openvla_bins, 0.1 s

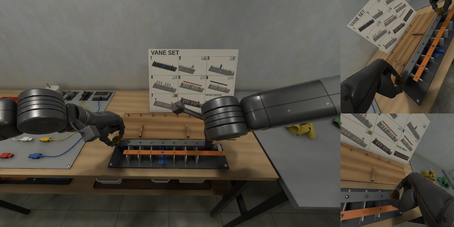R 134 90 444, -1 74 67, 49 -58 65, 12, tips 14 27 124, 15 64 125, 7 44 63, -10 42 56, -22 41 51. L -186 88 447, -1 75 66, -49 57 -65, 12, tips 15 -27 124, 15 -64 125, 7 -45 63, -10 -43 56, -22 -42 51. Base. Head 0 32. Camera 1265, 0 -74 -67

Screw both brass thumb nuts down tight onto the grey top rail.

128 128 128 128 151 149 0 128 128 128 128 128 128 128 128 128 128 128 128 128 128 128 128 128 128 128 151 149 0 128 128 128 128 128 128 128 128 128 128 128 128 128 128 128 128 128 128 128 128
